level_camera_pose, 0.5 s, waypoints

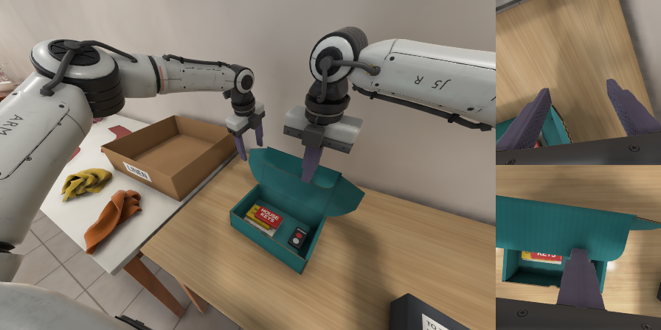R 150 278 312, 8 99 11, 80 0 -60, 0. L 15 336 527, 15 97 20, 67 -25 70, 80. Base. Camera 510, 0 61 79, 100 0 0
R538569328508599511580500440000 L504584382515597520567475570080 B500500500

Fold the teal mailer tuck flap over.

R536557324508599511579501439000
